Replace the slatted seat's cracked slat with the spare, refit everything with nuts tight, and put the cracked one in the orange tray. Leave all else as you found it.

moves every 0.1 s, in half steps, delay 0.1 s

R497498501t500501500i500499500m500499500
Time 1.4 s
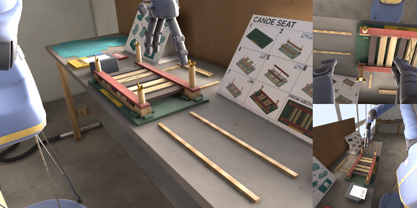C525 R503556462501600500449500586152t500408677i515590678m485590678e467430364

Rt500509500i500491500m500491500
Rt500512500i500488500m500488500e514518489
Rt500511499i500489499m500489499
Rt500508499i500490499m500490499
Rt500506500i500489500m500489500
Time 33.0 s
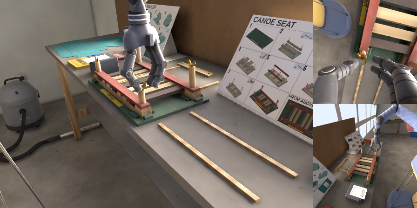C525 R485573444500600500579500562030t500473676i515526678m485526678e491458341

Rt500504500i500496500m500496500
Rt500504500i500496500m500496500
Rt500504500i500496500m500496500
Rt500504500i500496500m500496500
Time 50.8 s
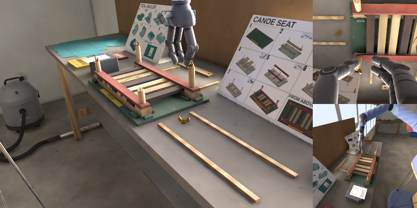C525 R518565474500600500457500590032t500474676i515528678m485528678e494450371

R539498501500538500500t500495501
R534498512498536499500
R530496522498536499500t500497500
R523496527501536498500t500499500
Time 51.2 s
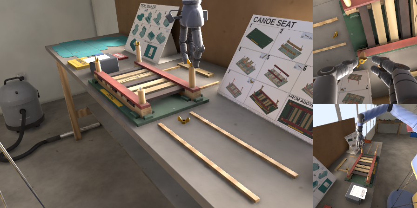C525 R527565475499600500487500599038t500467677i515528678m485528678e496453374

R514496532501536498500t500501500
R504496530501534498500t500503499e505508528
R496496529500534500500t500504499e503504529
R484496522500536500500t500505499e499494523
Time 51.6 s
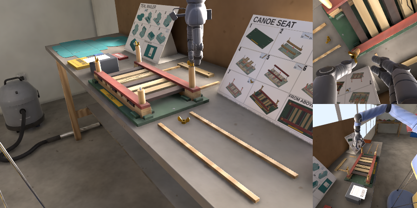C525 R529565481500600500512500599040t500465677i515528678m485528678e497455379

R476498516500536500500t500506499e493484517
R470496504501536498500t500504499e497492501
R470496494501536498500t500502500e501504487
R477498482500538500500
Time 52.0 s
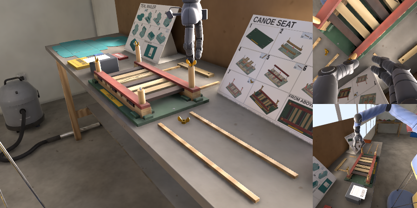C525 R525565482501600500537500593032t500474675i515528678m485528678e496452380

R484500471500538500500t500498501
R493498466500536500500t500496501
R499498462500536500500t500494501
R510498463500536500500t500494502e503512468
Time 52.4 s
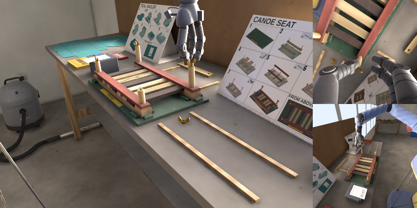C525 R523565476500600500561500580032t500473676i515528678m485528678e496454373

R520498465500536500500t500495501e496496479
R529498473500536500500t500496501e493484491
R534498482500536500500e496492498
R534496493500536500500
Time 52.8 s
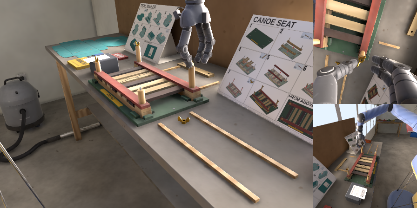C525 R529565470500600500579500561039t500466677i515528678m485528678e495452370

R530496500500532500500t500502500
R518496503498520499500
R504498502498508499500t500504499
R486498498t500505499
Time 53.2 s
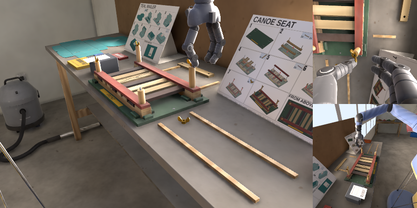C525 R534565470499600500588501548039t500466678i515528678m485528678e496454371

R477498492501500498500t500505499
Rt500504499
R492496499t500501500
hold
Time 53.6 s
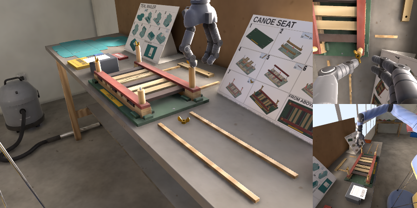C525 R531565469500600500588500547034t500471676i515528678m485528678e496454369

Rt500499500
R494498499
R483498495
R473498491
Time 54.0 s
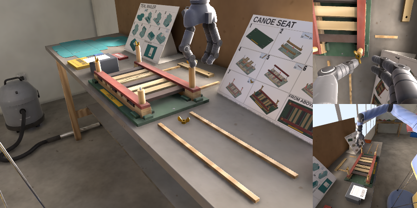C525 R530565469500600500588500547035t500470677i515528678m485528678e495454369

R479498493
hold
hold
hold
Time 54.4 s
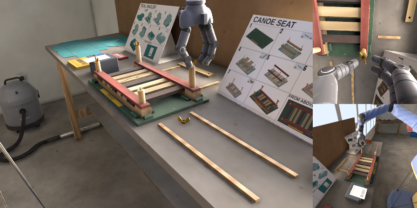C525 R528565468500600500588500547035t500470677i515528678m485528678e495454367

hold
hold
R496496498500516500500t500505500i500495500m500495500e502502501
R496496498500532500500
R496496498500536500500t500505500i500494500m500495500
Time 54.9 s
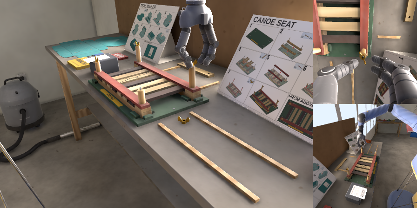C525 R528565468500600500591500541031t500472677i515526678m485526678e495454367

R496498498500532500500t500505500i500494500m500495500
R496498500500520500500t500505500i500495500m500495500
Rt500505500i500494500m500495500
Rt500505500i500494500m500495500
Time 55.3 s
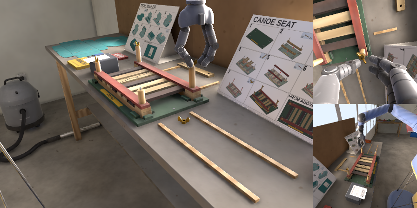C525 R527565468500600500597500524020t500478677i515520678m485521678e496455366

Rt500505500i500494500m500495500
Rt500505500i500494500m500495500
Rt500505500i500494500m500495500
Rt500505500i500494500m500495500
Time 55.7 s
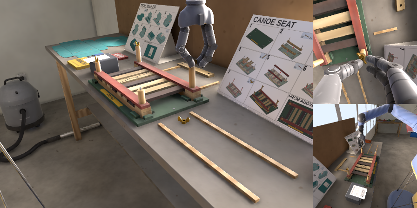C525 R527565468500600500597500523007t500484677i515513678m485515678e496455366

Rt500505500m500495500
Rt500505500m500495500
Rt500504498i500496498m500498499
Rt500511494i500491495m500494496
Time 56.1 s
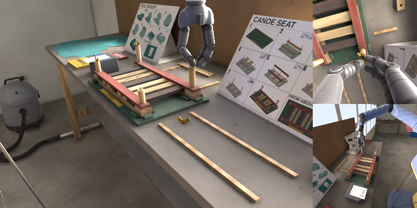C525 R527565468500600500597500523000t500488677i515509679m485509678e496455366

Rt500517491i500486493m500489494
Rt500513493m500491496
R497496501500496500500t500513494i500486494
R500496504500476500500t500513493m500493496
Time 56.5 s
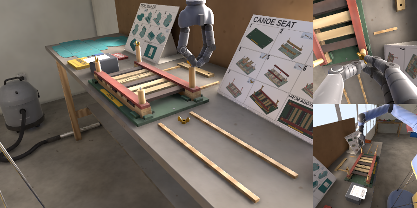C525 R527566468500600500597500524000t500492675i515507678m485504675e496455366

R503496508500452500500t500512494m500494497e496488514
R503496512500426500500t500506497i500491496m500498499
R504496515501408498500t500509496i500489496m500497499
R502496516501400498500t500511495i500488495m500495498e494480524
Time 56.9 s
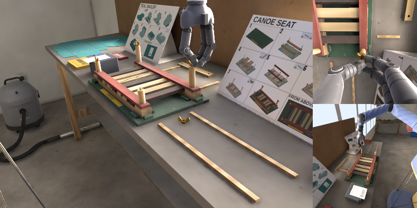C525 R529566469500600500580500559000t500492675i515507678m485504675e495452369

R499496517500398500500t500513494i500487494m500493497e491476527
R495496517500398500500t500515493i500485493m500492497e491478527
R493496517500396500500t500514493e492480525
R489496515500394500500t500514493i500484493e490476524
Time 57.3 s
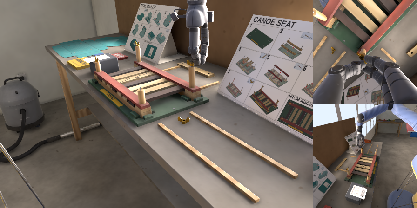C525 R529565473500600500520500598000t500493675i515507678m485503675e493447375

R487496514500394500500m500492496e488474523
R484496511500394500500e487474520
R483496508500396500500e488474519
R482496505500394500500e486474518
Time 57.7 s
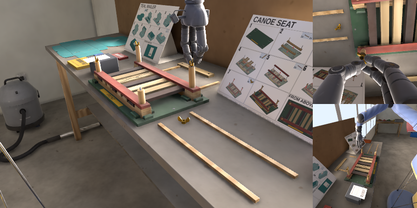C525 R527565475500600500447500585000t500493675i515507678m485503675e490440379

R481496503500394500500e485474515
R481496498500394500500e484474513
R482496497500396500500e483472510
R483496493502396501500e481470509
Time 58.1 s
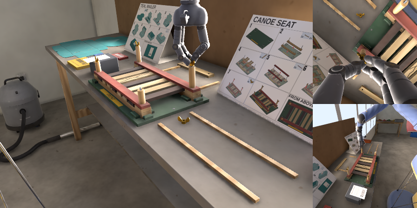C525 R523565476500600500403500525000t500493675i515507678m485503675e485434382

R485496489502394501500e479470508
R486496487500396500500e485478504
R490498489500402500500e509512484
R491498490500416500500i500483491e531546463
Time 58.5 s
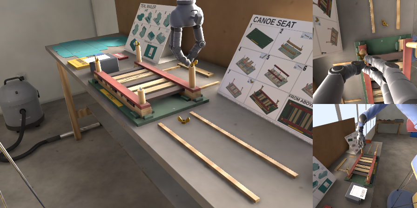C525 R520565474500600500412500452000t500493675i515507678m485503675e483429381

R497496492500450500500e530548465
R497488497500480500500e518530479
R497482501e512520488
R499482502e510516491
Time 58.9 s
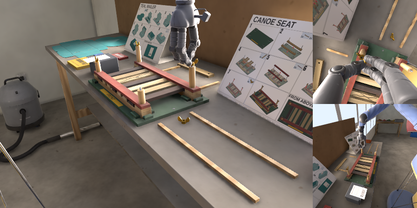C525 R520564472500600500432500427000t500493675i515506678m485503675e487436375

R497488501t500509496i500487494m500496498e509514495
Rt500504499i500491496m500499500e504508500
hold
Rm500499500
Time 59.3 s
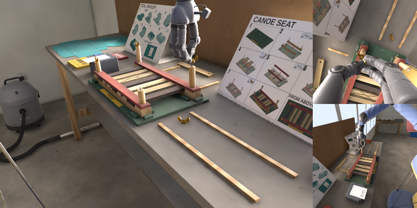C525 R520563472500600500431500427000t500492675i515506678m485503676e487437375

hold
hold
R498480495501502498500e506512485
R496466485e509520469
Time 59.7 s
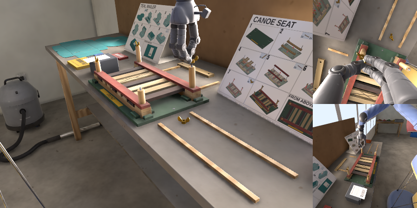C525 R520562472500600500431500428000t500492676i515506678m485504676e487437375

R495476461500506500500e506520450
R492500438499510502500t500506497m500498499
R491528414500514500500
R491548400500518500500
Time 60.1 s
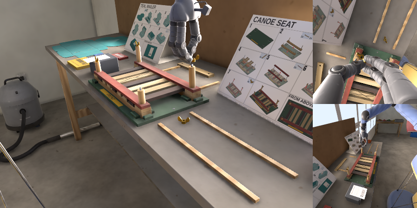C525 R519560463500600501427500431000t500492676i515506678m485504676e488440365

R489566395498518499500t500505498m500499499e505548408
R489574399497516501500e503550416
R488580401497516501500e502554416
R489576404500516500500e500562415
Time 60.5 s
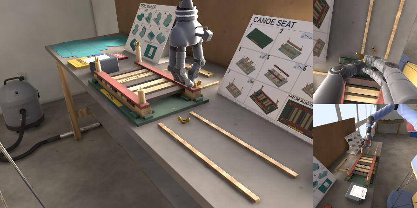C525 R517577438500600500418500442000t500492676i515506678m485504676e488452341

R490570413500516500500e503588408
R492562427500512500500e506608415
R495560452498508499500e508588447
R496552479498504499500
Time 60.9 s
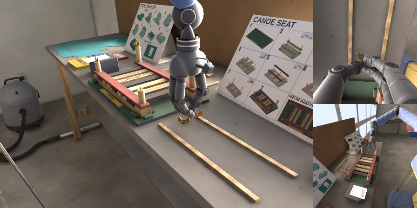C525 R516592423500600501414500450000t500492676i515506678m485504676e489470325

R496540498t500506497m500498499
R497530503t500505498
R497514501
hold
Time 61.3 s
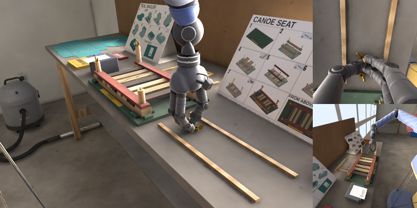C525 R516599422500600500413500450000t500492676i515506678m485504676e490473326

Rt500506497i500493497
Rt500508496i500492497m500497499
Rt500507497i500493497
Rt500502499i500498499m500499500
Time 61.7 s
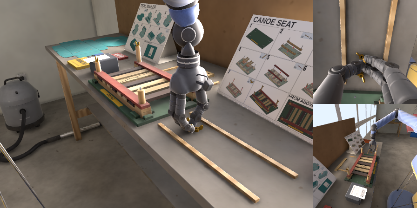C525 R516599422500600500413500450000t500492675i515506678m485504676e490473325

Rt500499500i500501500m500501500
Rt500497500i500502500m500503500
Rt500496500i500504500m500504500
Rt500495500i500505500m500505500
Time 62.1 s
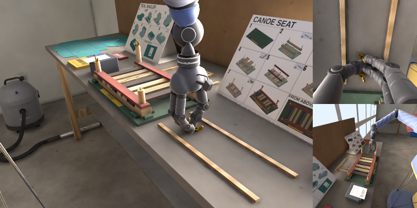C525 R516599422500600500413500450000t500490675i515508677m485506676e490473325

Rt500486501i500516500m500514501
Rt500477501i500519500m500522502
R497494501t500472501i500527500m500520502
R497474501t500476500i500514501m500513501
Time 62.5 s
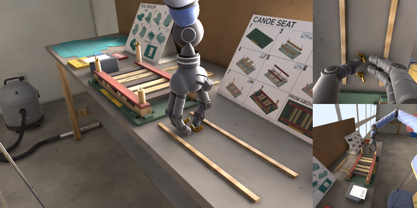C525 R516599422500600500413500450026t500474676i515523677m485523677e490473325

R497452501500502500500t500489500i500505501
R491438507500510500500t500503500m500503500e490476493
R482438512500520500500t500509501e491474496
R466444523498540499500i500499500e496478505
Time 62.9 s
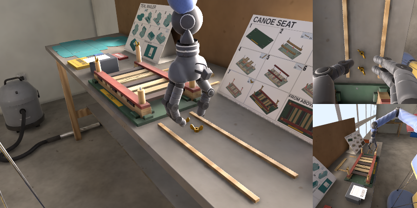C525 R515589423500600501411500454049t500461676i515533678m485532678e488470324

R452450531498558499500e500482511
R442454538500570500500e501482518
R439452541499576502500e503480519
R437452540499578502500e503480523
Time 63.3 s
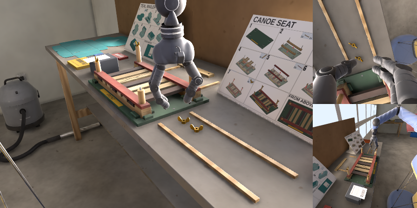C525 R504578430501600500400501502043t500466677i515532678m485532678e488464328

R437452540500580500500e502478525
R435454540500580500500e502478525
R436458542499580502500e506482531
R439464541499578502500e505482533
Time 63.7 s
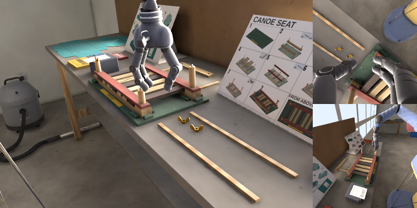C525 R493570438501600500414501550043t500466677i515532678m485532678e488459332

R446476535499568502500e499470532
R453486528501556503500e492462529
R468504519501538503500e498480521
R482522512502522501500e506504511
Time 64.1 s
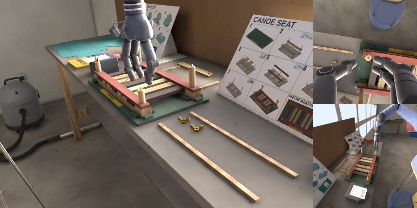C525 R482566444500600500445500583043t500466677i515532678m485532678e488452340

R491526505e509516504
Re505514498
R497500501500500500500
hold
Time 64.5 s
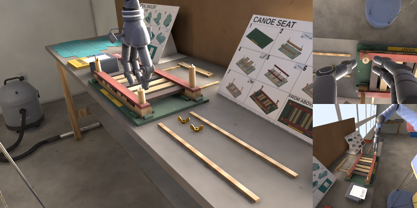C525 R481570445500600500450500587043t500466677i515532678m485532678e489452343

R497496501
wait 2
R497500501t500501500i500499500m500499500
R499512502t500505500i500495500m500495500
R501524503t500505500
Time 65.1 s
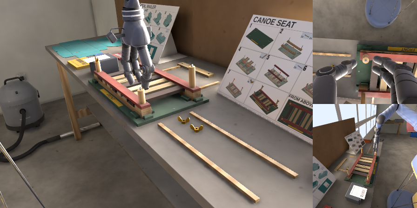C525 R481571445500600500450500587042t500467677i515532678m485532678e490453343

R501532503t500505500i500495500m500495500
R499532502t500505500i500495500m500495500
R497530501t500505500i500495500m500495500
R496526500t500505500i500495500m500495500
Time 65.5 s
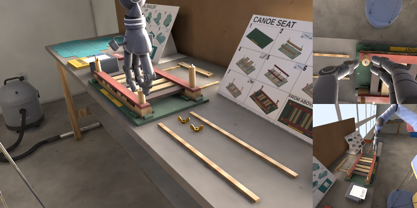C525 R482577446500600500450500587031t500473677i515526678m485526678e491456344

R496516500t500505500i500495500m500495500e503510497
Rt500505500i500495500m500495500
Rt500505500i500495500m500495500
Rt500505500i500495500m500495500
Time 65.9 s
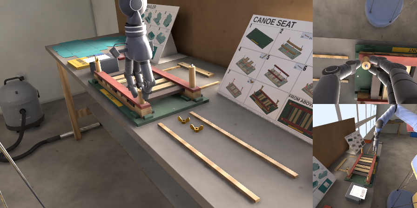C525 R482581446500600500450500587017t500480677i515520678m485519678e492458345

Rt500505500i500495500m500495500
Rt500502500i500499500m500495500
Rt500499500m500495500
Rt500504498i500496498m500498499
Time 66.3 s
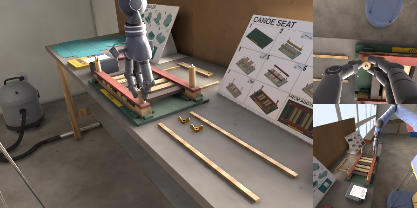C525 R482581446500600500450500587010t500483677i515517679m485515678e492458345

Rt500509497i500493498m500497498
Rt500511496i500492497m500496497
Rt500509497m500495498
R497494501
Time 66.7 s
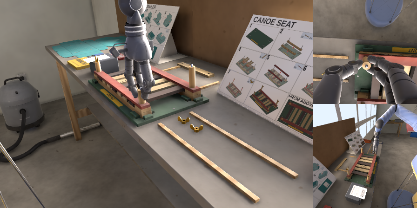C525 R482581446500600500450500587008t500484676i515516678m485514678e492458345

R497472501
R497450501
R497436501
R499434502t500510496i500491497m500494498e482470486
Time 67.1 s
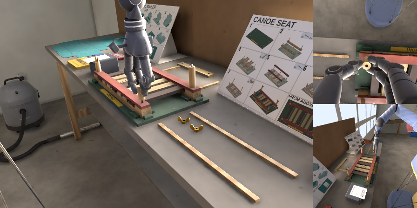C525 R482576446500600500450500587008t500484677i515516678m485514678e491456344

R507438505e482470490
R518448510i500490497m500493498e488478497
R542470518m500493497e499492508
R565486526e507500520
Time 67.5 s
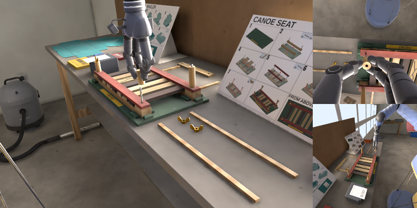C525 R485563447500600500450500587008t500485676i515516678m485514678e487449343

R567504527e511508524
R555512524t500511495i500490496e512512523
R530524515
R512534507t500509496i500491497m500494498
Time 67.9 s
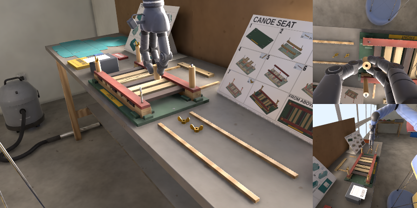C525 R498564452499600500450500587007t500485676i515516678m485514677e490450348

R502536501t500510496i500490496m500493497
R497536501
R496536500
R496534500e510518502
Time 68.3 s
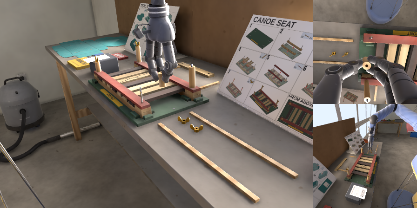C525 R499572452500600500450500587007t500485676i515516678m485513677e492455350

R497534501
R497532501
R496534500
R496534500
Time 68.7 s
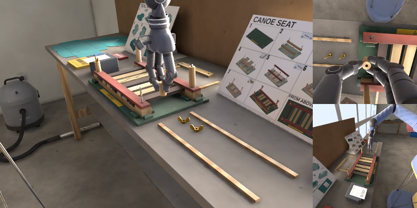C525 R499580452500600500450500587007t500485676i515516678m485513677e494458351

R497534501
R497534501e509520504
R497534501e508520506
R497530501e507520503
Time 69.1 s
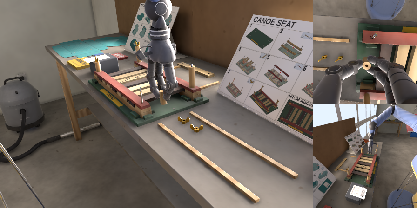C525 R499588452500600500450500587007t500485676i515516678m485513677e496462353

R497518501
hold
hold
hold
